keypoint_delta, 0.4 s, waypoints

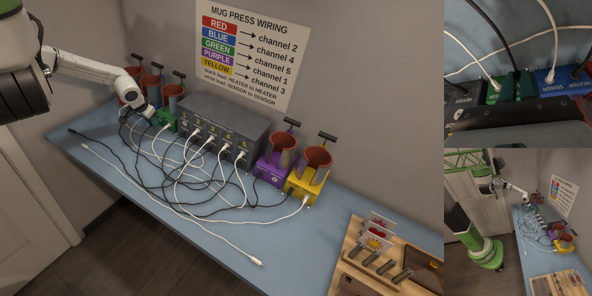R -246 688 862, 23 91 36, -83 0 55, 14. Base. Camera 736, 5 69 72, 100 -8 0

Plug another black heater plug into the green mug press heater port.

R503501505488499507511499492
